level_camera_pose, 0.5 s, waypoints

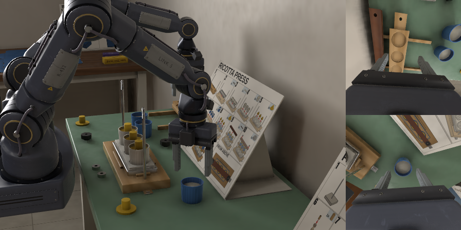R 47 557 1216, 0 100 0, 91 0 -40, 71. L 46 524 1791, 0 100 0, -96 -1 -29, 83. Base. Camera 645, 0 32 95, 100 0 0
R512639554500600500591500460071 L512631698500600500404499471083 B500500500

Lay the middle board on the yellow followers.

R512639554500600500591500459071 L514637709500600500403500474083
